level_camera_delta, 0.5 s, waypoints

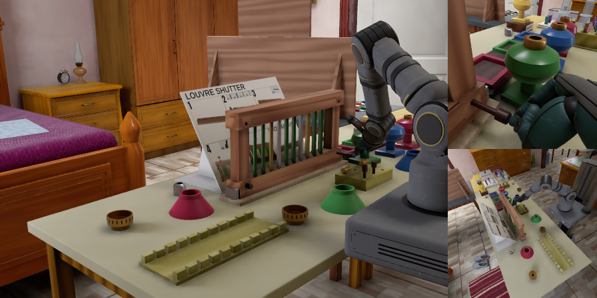R 395 433 1538, -47 78 42, 67 0 74, 0, tips 17 37 67, 15 37 103, 5 37 62. Base. Camera 479, -1 25 97, 100 3 0

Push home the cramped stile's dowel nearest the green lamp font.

R490499507501499501500t500500501i500504502m500500500 B500500500
